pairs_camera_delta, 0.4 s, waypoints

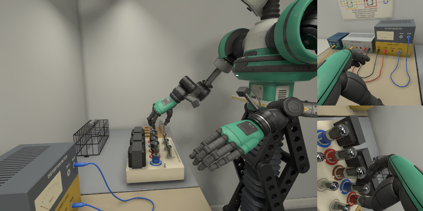R 4 86 800, -18 80 58, -90 10 -42, 47, tips 15 16 124, 23 77 126, 7 78 125, -10 40 66, -21 39 59. L 129 130 452, -52 75 41, 72 13 68, 96, tips 15 12 123, 21 -106 124, 4 -106 125, -13 -107 122, -28 -104 102. Base. Camera 411, -1 -98 -18

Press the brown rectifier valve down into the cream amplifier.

R: position x=+0 y=+21 z=+3 rotation rx=+0.1 ry=+0.1 rz=-0.1 grip=+1 thumb thumb_x=+0 thumb_y=+0 thumb_z=-1 index index_x=+1 index_y=+0 index_z=+0 middle middle_x=+0 middle_y=+0 middle_z=+0 ring ring_x=+0 ring_y=+0 ring_z=-1 little little_x=+0 little_y=+0 little_z=+0 | L: position x=+0 y=+0 z=+0 rotation rx=+0.4 ry=+0.5 rz=+0.3 | base forward=+0 left=+0 turn_left=+0.0
